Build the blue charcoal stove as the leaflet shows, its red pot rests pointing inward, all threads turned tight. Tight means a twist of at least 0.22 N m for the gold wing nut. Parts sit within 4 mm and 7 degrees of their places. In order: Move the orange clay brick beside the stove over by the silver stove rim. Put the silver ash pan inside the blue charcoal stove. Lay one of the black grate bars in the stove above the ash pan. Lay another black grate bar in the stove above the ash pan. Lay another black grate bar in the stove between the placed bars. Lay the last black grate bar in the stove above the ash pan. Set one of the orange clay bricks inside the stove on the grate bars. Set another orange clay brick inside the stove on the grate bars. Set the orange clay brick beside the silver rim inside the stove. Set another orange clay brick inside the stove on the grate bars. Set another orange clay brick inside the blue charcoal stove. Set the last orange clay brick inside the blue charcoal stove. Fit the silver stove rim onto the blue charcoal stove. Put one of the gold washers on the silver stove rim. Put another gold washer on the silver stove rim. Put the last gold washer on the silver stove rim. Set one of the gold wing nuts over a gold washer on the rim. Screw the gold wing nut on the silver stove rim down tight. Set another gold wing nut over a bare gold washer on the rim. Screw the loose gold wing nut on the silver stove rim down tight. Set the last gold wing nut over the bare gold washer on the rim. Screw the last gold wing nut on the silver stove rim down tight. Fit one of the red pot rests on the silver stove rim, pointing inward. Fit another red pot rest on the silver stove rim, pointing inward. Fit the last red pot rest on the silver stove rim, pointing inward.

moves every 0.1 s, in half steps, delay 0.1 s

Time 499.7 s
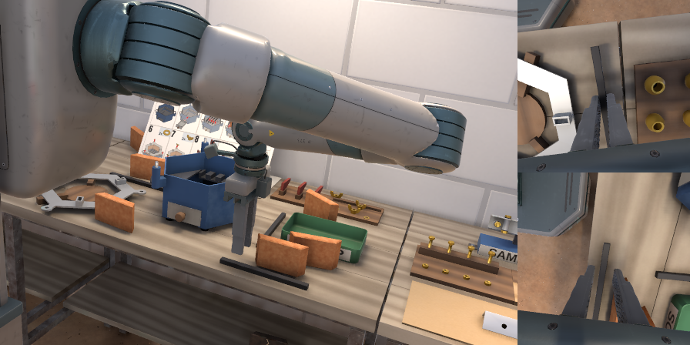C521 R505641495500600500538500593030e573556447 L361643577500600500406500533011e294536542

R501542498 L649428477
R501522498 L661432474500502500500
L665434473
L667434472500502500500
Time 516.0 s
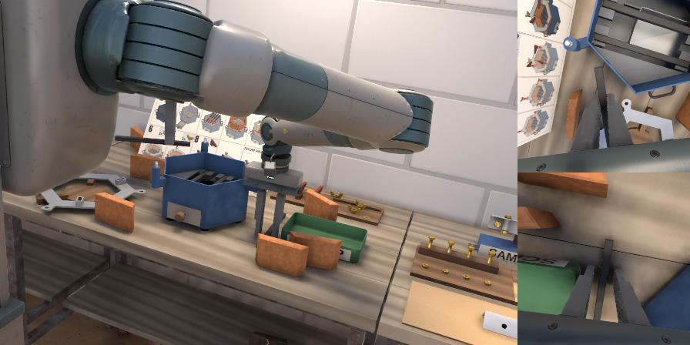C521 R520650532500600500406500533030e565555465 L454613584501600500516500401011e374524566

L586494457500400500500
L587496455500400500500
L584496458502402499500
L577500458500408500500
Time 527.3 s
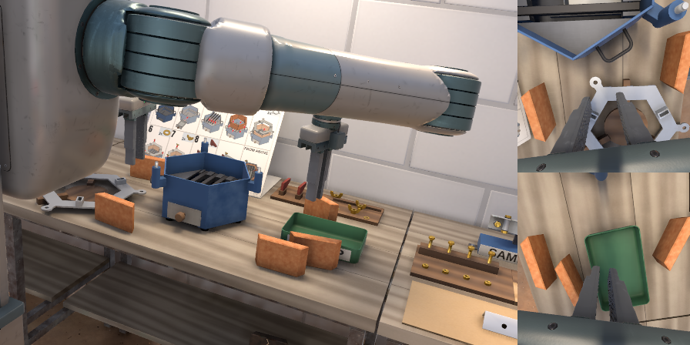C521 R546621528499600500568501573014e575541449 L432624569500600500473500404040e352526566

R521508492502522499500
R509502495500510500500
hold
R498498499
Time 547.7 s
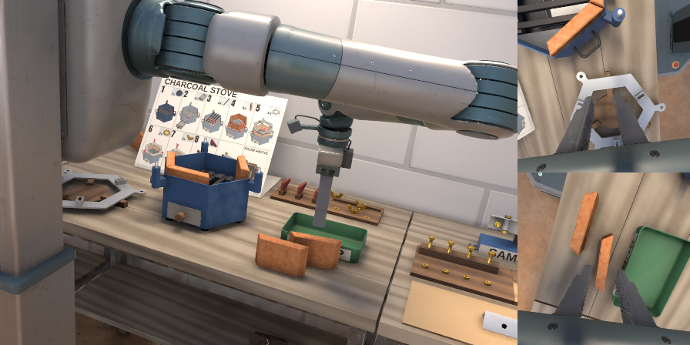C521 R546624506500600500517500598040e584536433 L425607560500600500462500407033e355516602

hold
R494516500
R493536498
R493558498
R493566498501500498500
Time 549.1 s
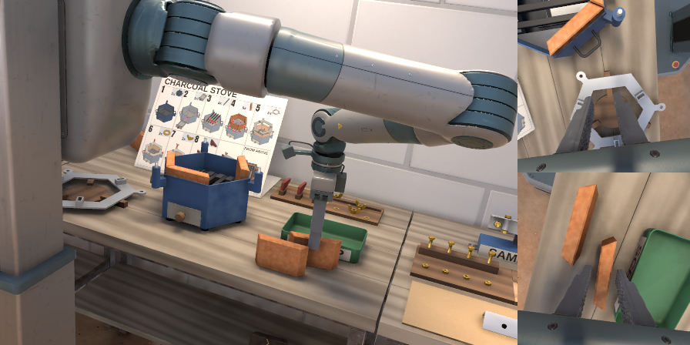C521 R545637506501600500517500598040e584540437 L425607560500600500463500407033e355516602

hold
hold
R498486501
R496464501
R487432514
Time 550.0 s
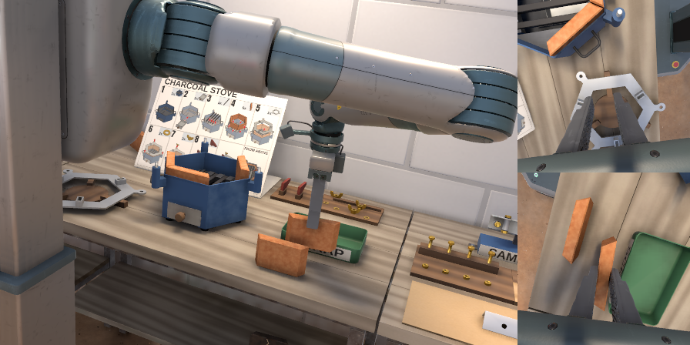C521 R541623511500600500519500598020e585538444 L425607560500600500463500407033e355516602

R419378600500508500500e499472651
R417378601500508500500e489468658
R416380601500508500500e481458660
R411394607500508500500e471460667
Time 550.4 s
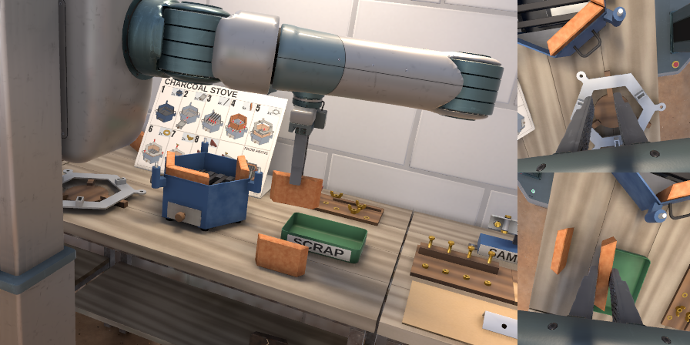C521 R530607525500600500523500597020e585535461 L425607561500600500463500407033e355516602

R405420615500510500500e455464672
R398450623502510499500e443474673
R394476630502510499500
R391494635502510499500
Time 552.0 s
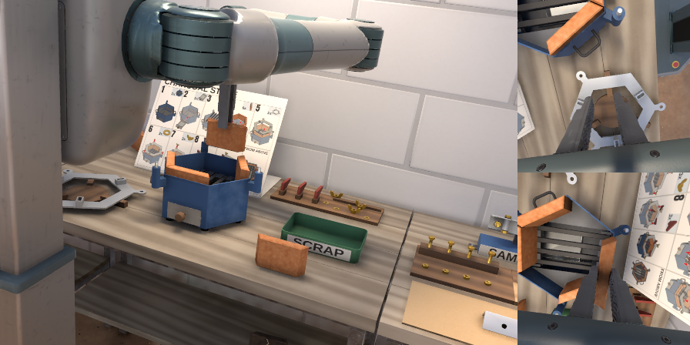C521 R487598582500600500537500593020e553531529 L425607561500600500463500407033e355516602

hold
hold
R501498498
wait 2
R498498499
R496498499
R496508499
R497518497
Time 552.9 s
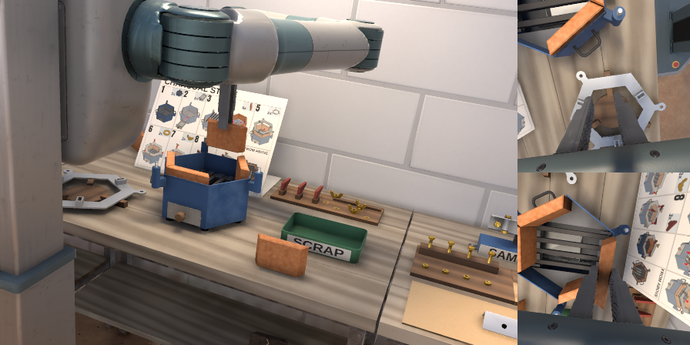C521 R487599582500600500537500593020e553531529 L425607561500600500463500407033e355516602

R499524496
R501524496
R503532495
R503544495
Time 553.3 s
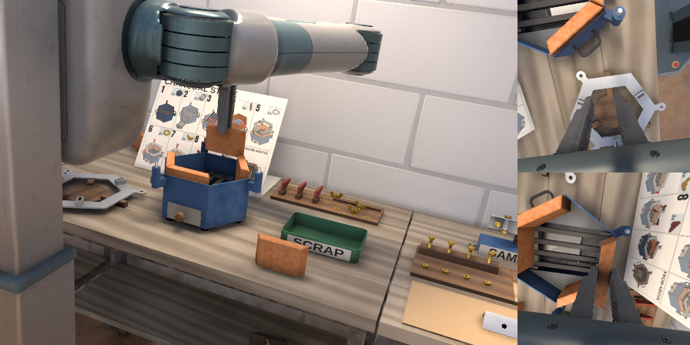C521 R487602582500600500537500593020e553533529 L425607561500600500463500407033e355516602

R501560496
R502570499
R500564500
R500548500
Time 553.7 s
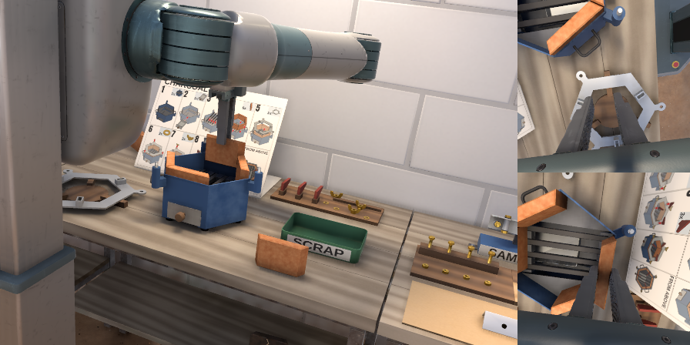C521 R487611581500600500537500593020e553539529 L425607561500600500463500407033e355516602

R500530500
R500518500
hold
hold
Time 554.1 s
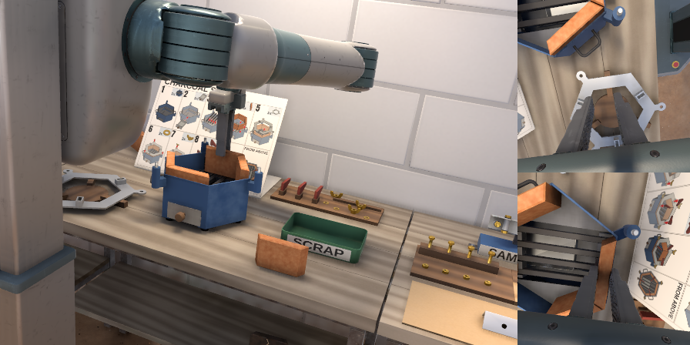C521 R487618582500600500537500593020e553543529 L425607561500600500463500407033e355516602

hold
R499500498500500500513
hold
hold
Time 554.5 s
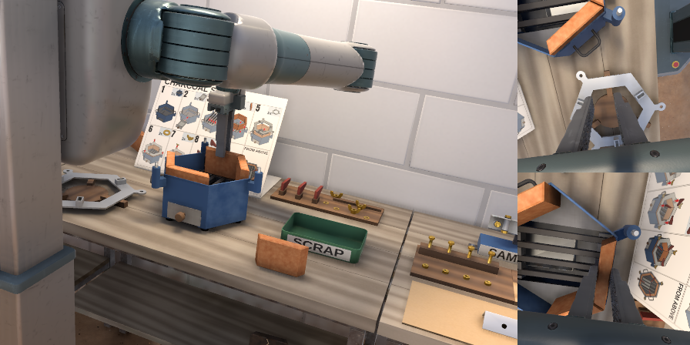C521 R487618582501600500537500593032e553543529 L425607561500600500463500407033e355516602

hold
R499486496 L492498510
R501466496 L481498530
R507446486 L467498561
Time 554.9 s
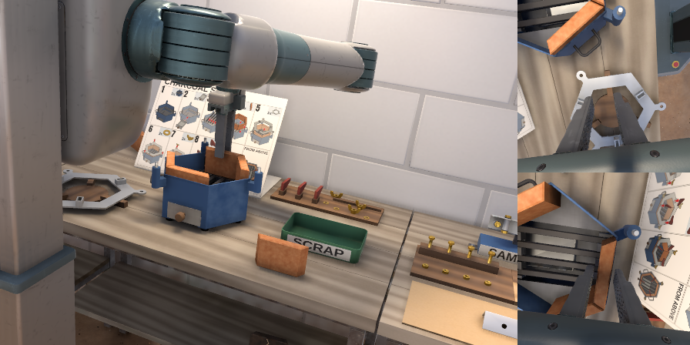C521 R487617582501600500537500593033e553543529 L424607561500600500463500407033e355516602

R513436470502500501500 L449498588
R528442443503498503500 L444498598
R544456409502498506500 L447498589
R561470382502498508500 L463498564e440500483
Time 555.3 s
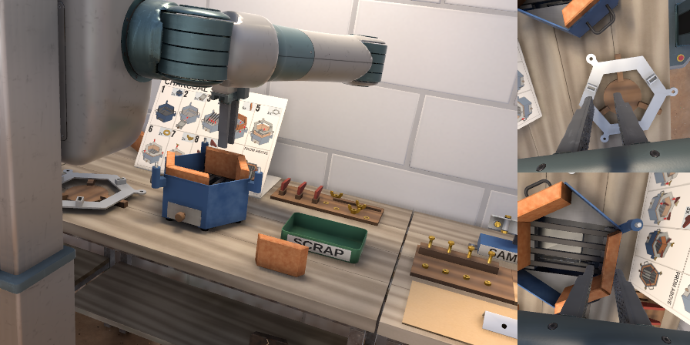C521 R490608575499600501537499593033e559538523 L416607576500600500463500407033e338517598

R572480360503500510500 L481498536e473496491
R576486351503500510500
R577490347503500512500
R575496347501498510500e585494324
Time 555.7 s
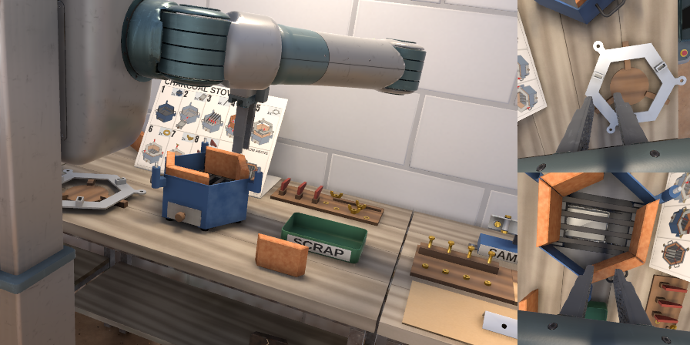C521 R500605556495600503537499593033e570537507 L414607581500600500462500407033e334517597

R575508347501498510500
R573524350501498510500
R572542352501498510500
R571554355503498510500
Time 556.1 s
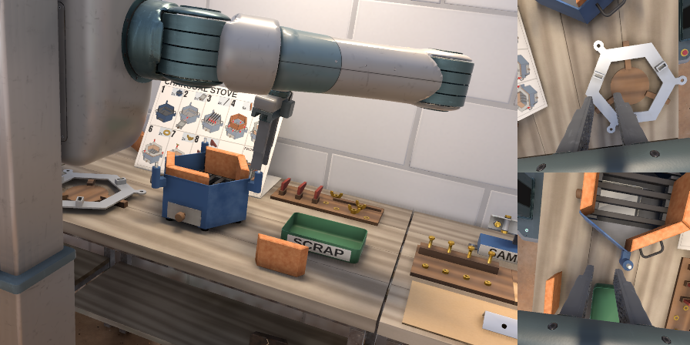C521 R512607533489599505536500593033e582537478 L414607581500600500463500407033e334517597

R571560357503500510500
R568560361503500510500
R564558369502500508500
R556550385502498506500
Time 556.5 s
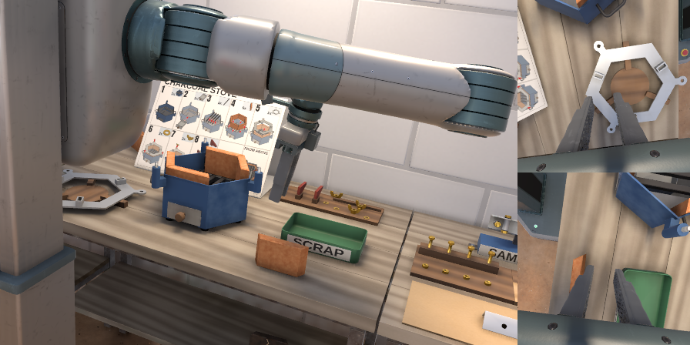C521 R523617511484598506535500594033e585538444 L414607581500600500463500407033e334517597

R544538409501498504500
R529526438501500504500
R516512467501500502500
hold
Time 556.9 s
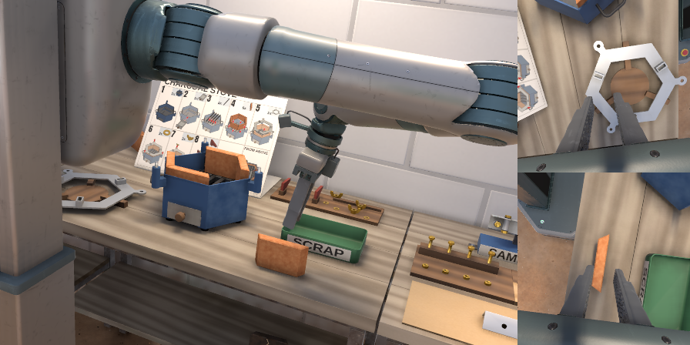C521 R530623497481598507535500594033e581535421 L414607581500600500463500407033e334517597

R500500494
hold
hold
hold
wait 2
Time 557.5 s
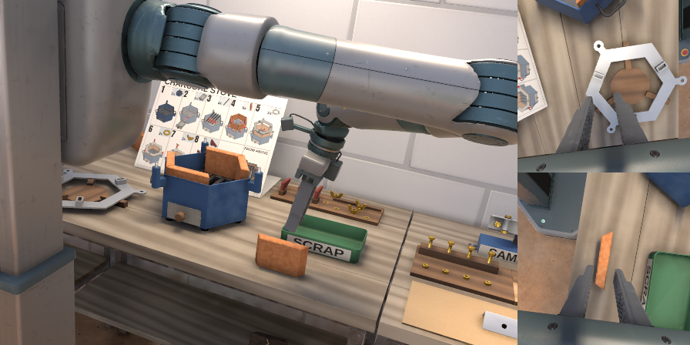C521 R531623496481598507535500594033e580534418 L414607581500600500463500407033e334517597

R496498501
hold
hold
hold
R495516497500500500507e504494514
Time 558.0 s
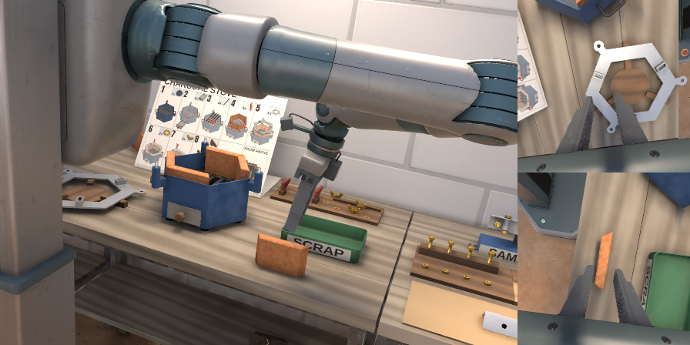C521 R530623496481598507535500594033e581534419 L414607581500600500463500407033e334517597

R493536498
R493556496
R493566498502500499500
R495560497
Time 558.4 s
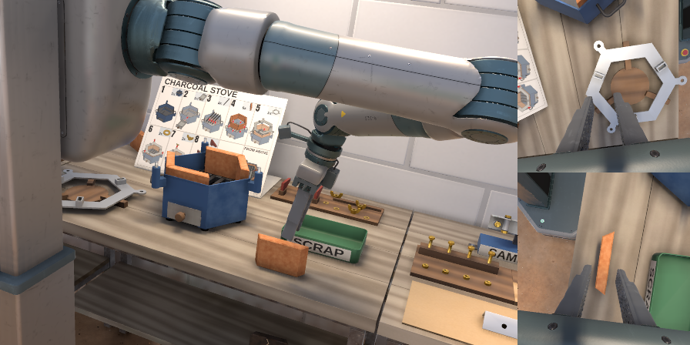C521 R530629496480598507535500594040e581534421 L414607581500600500463500407033e334516597

R498546499
R498526499
hold
hold
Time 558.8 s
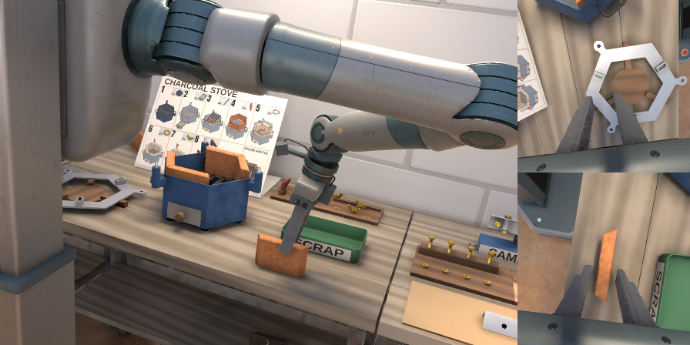C521 R529636496480598508535500594040e582536424 L414607581500600500463500407033e334516597

hold
hold
R498498499500500500461
hold
hold
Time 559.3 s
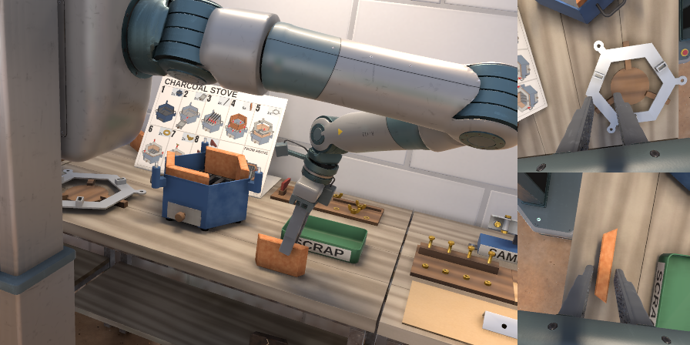C521 R529637496481598508535500594019e582536424 L414607581500600500463500407033e334516597

hold
R498486499
R498462501500502500500
R497438511498510499500
R495420528497522497500
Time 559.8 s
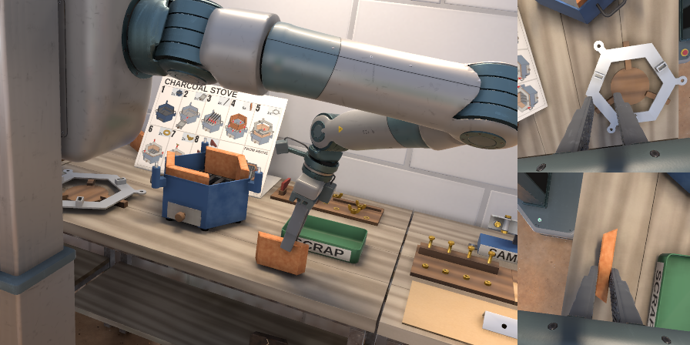C521 R530633496481598508536500593020e582535423 L414607581500600500463500407033e334516597

R491412550495540495500
R489410575493558496500
R488410594490574494500
R485408606492584494500e519508623
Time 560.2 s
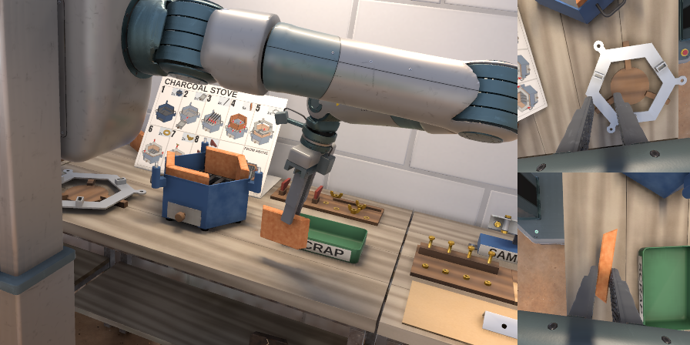C521 R529621504485598508555502584020e583535427 L414607581500600500463500407033e334516597

R485406612494590493500e514502637
R485406612496592493500e507492643
R482406609496592493500e502486646
R477408599498590494500e495476642
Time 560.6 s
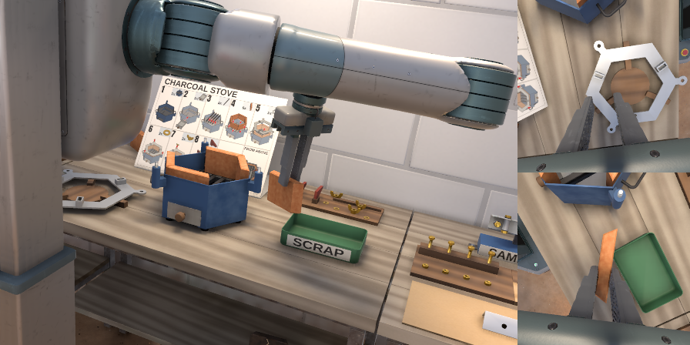C521 R527607521493599509587502549020e586536447 L414607581500600500463500407033e335516598

R460412581500588494500
R435416557502588493500
R412430536505590495500
R395454526507594494500
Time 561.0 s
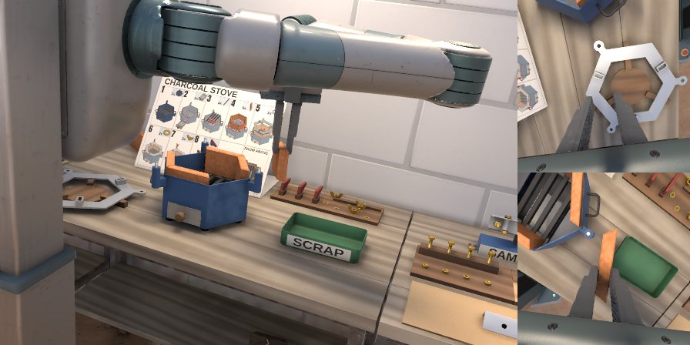C521 R521594534501599510600499503020e585533469 L414607581500600500463500407033e334516597

R389478520507596496500
R385494519509596495500 L498498499
R391506517512592497500e418498665
R398518515512584497500e411500653
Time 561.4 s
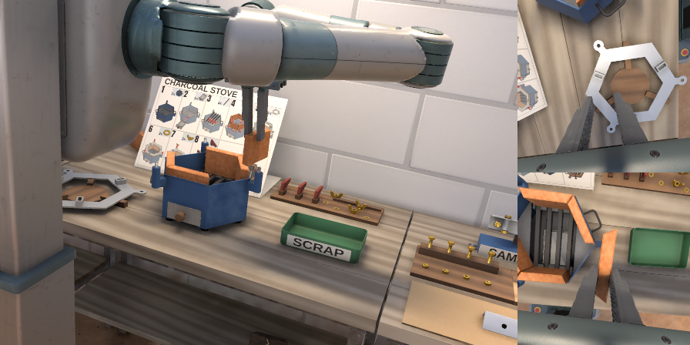C521 R502591538511599512586497449020e574530502 L414607581500600500463500407033e334516597

R416528510512570499500e423492620
R438536506510552499500e439496587
R461532502506534500500e462502550
R481522499e480506524
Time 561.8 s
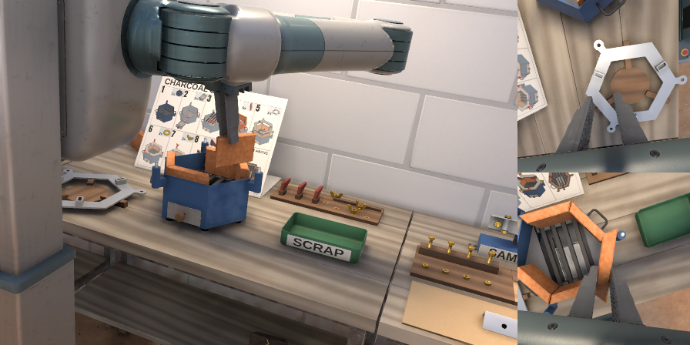C521 R491595540516598513566499425020e565529516 L414607581500600500463500407033e334516597

hold
R498502499
hold
R498496499502500499500
hold
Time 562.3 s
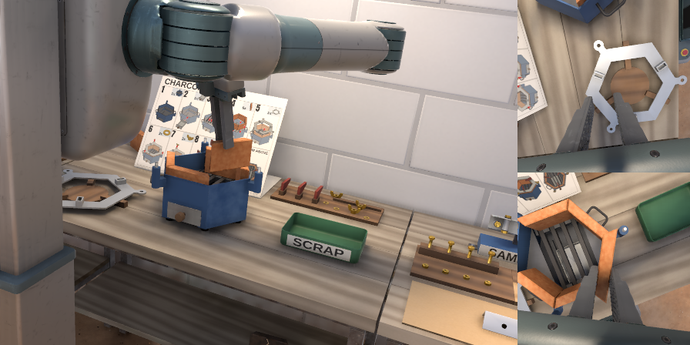C521 R490598540516598512562500422020e562530519 L414607581500600500463500407033e334516597

hold
hold
R503500495499500498500
R507504494
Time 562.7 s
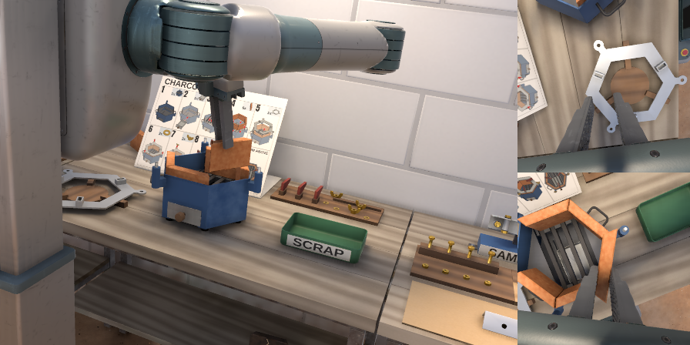C521 R490598540516598513562500422020e562530519 L414607581500600500463500407033e334516597

R505514495499502498500
R503522495
R498524499
R494522502
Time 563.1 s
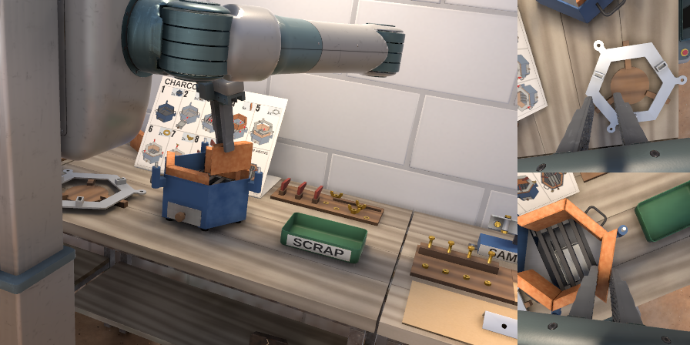C521 R490601540517598512562499421020e562533519 L414607581500600500463500407033e334516597

R495518503
R497518503
R498524501
R499534498
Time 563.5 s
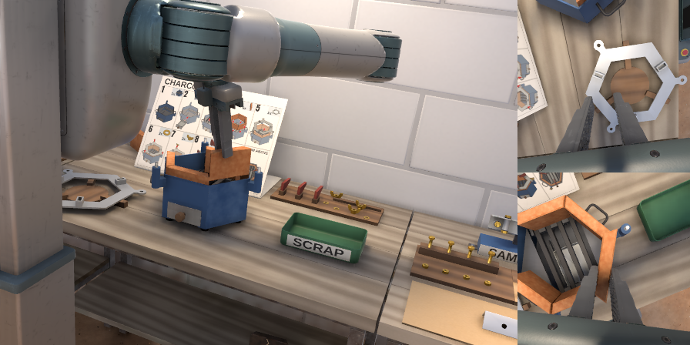C521 R490604541517598512561499421020e562535520 L414607581500600500463500407033e334516597

R499552496
R501564496e504548491
R500560494e504544491
R503548495e502532491
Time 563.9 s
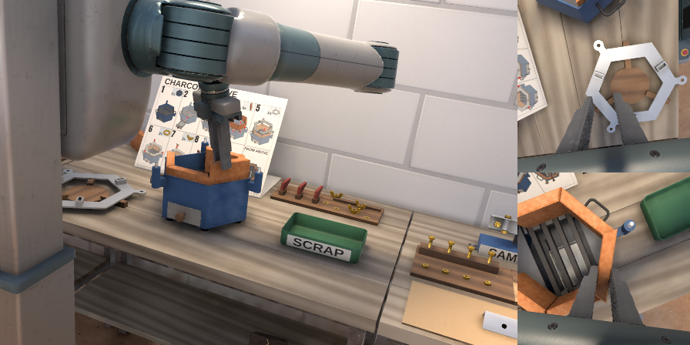C521 R490612541517598512562499421020e561541519 L414607581500600500463500407033e334516597

R501530496e504522493
R501518496e501514496
Re501506498
hold
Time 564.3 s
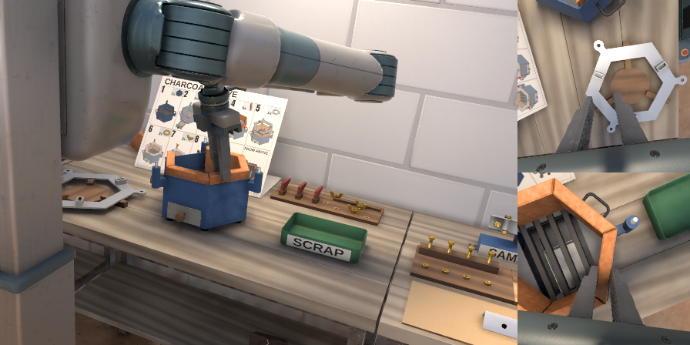C521 R490618540517598513562500421020e562545518 L414607581500600500463500407033e334516597

hold
R499498498
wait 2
R499500498500500500513 L499498498500500500519
hold
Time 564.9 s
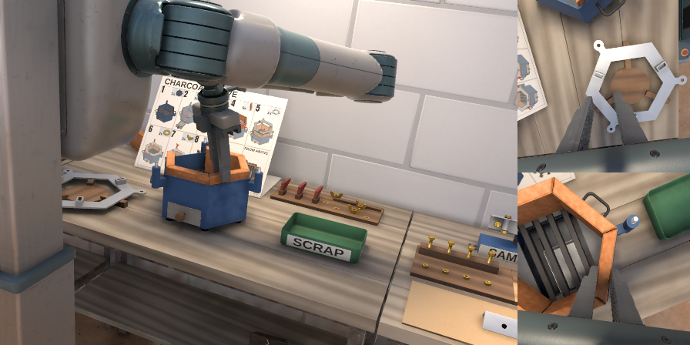C521 R490618540517598513562499421020e562545518 L414607581500600500463500407033e334516597

hold
hold
R501486498 L496500509500502500500
R503462497 L491504527500506500500
R515442496499500502500 L481510559501512498500
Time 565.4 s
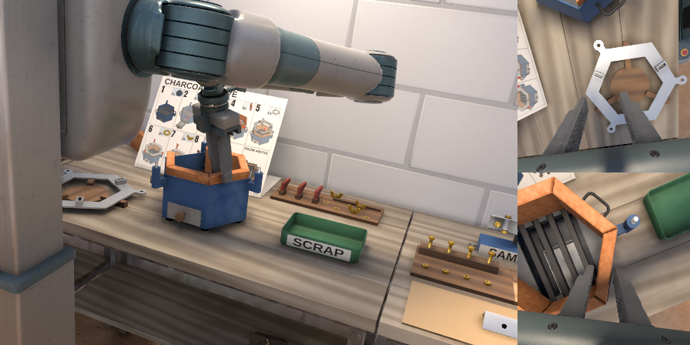C521 R490618540517598512562499421033e562545518 L414607581500600500462500407052e334516597

R535434491497500503500 L469518591503520497500
R571440485494500508500e569444409 L457524624503524497500
R608454477492500510500e594452357 L450526644505528497500
R642470472489500513500e605462312 L450528654505530497500
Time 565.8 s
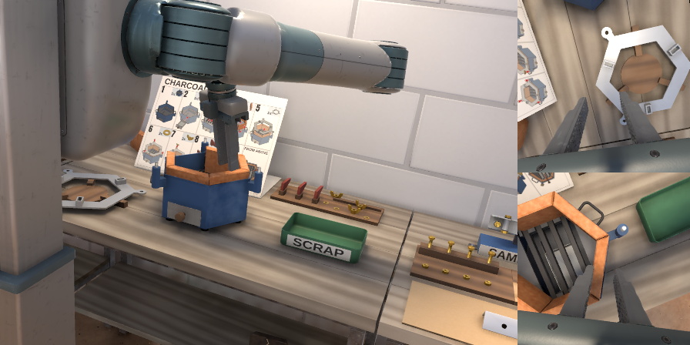C521 R494609540515598511562499421033e566539513 L410610593501600500454501411052e328518595

R661486467490500515500e596476288 L454528660507532496500
R667496467488500516500e575484293 L470528664507532496500
R663506468490500515500e551492312 L491528666507532496500
R642508472489500513500e532496350 L514530668507532496500
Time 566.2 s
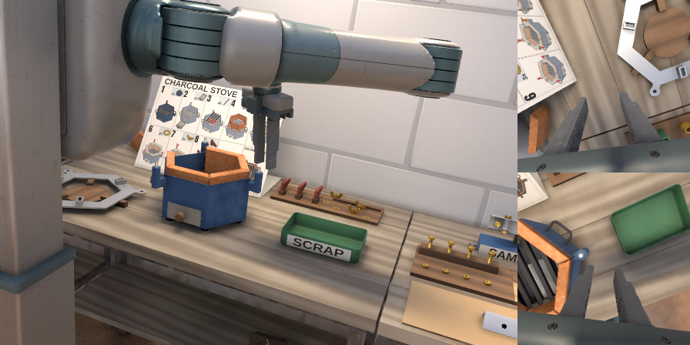C521 R517606535508600505562500421033e581533483 L403615618504600502441504420052e323522594

R614508478492500510500e518494391 L531530670507534496500
R576506484 L540530665509532495500e601538537
R543502490499500502500 L542528654507530496500
L538522633507526496500
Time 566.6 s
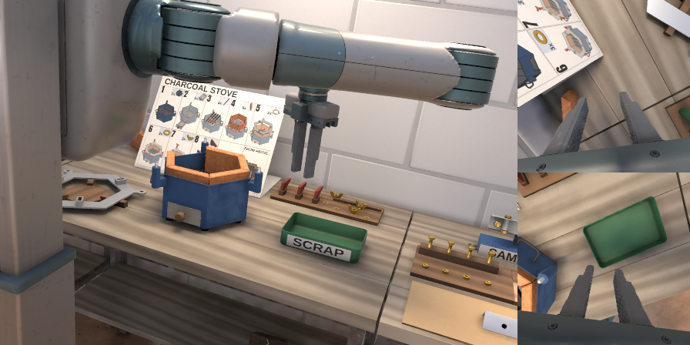C521 R538607531500600500562500421033e586532460 L407620647507600503426507433052e338528599

L530518602508520498500
R499498498500500500500 L520514567506514498500
L512506536
L506502515
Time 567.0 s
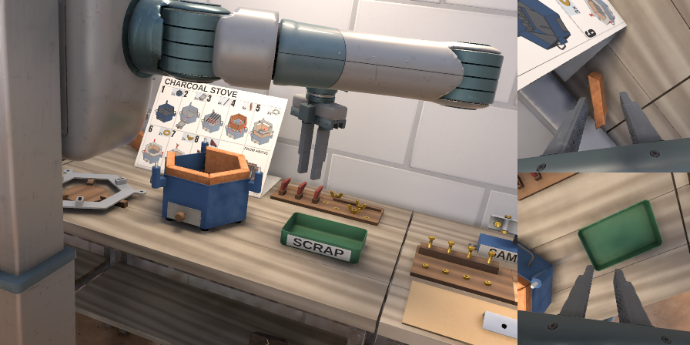C521 R540607531500600500562500421033e586532460 L412623662508600505420509441052e347532602

hold
hold
L500498500502500499500
hold
L500508500
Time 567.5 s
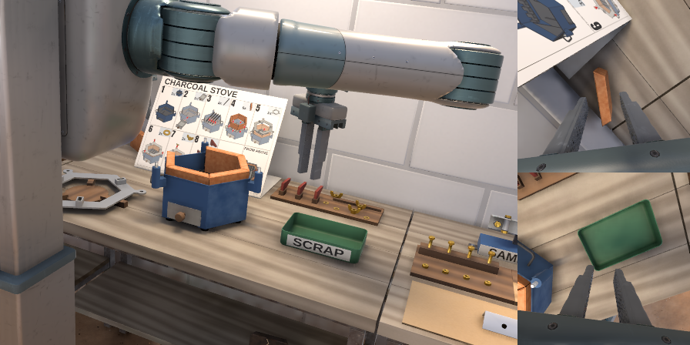C521 R540607531500600500562500421033e586532460 L413624664509599506419510442052e349532602

L500526500
L500548500502502499500
L500564500
L498566501
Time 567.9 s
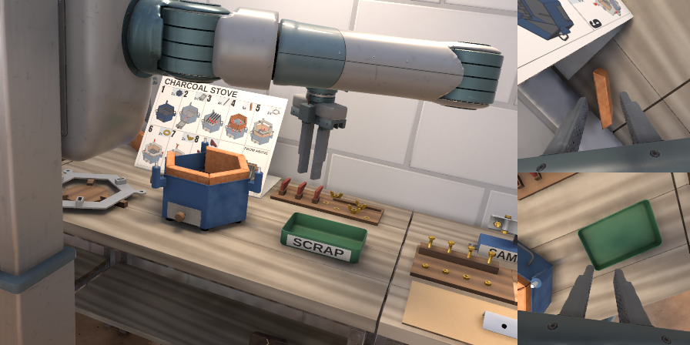C521 R540607531500600500562500421033e586532460 L413628665509599506419511443052e350534602

L500554500
L499536498
L499518498
hold
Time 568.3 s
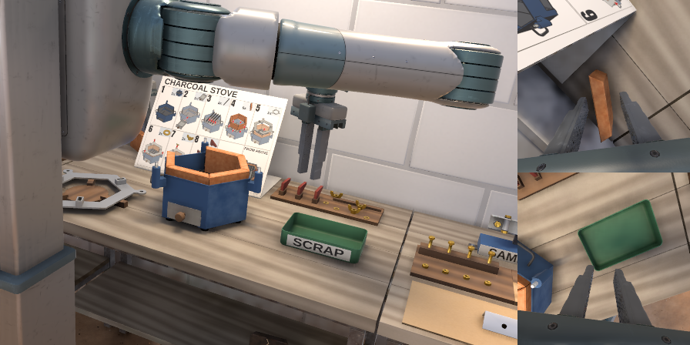C521 R540607531500600500562500421033e586532460 L413637665509599507418511443052e352540602

hold
hold
hold
L498498499500500500460
L498498499500500500460
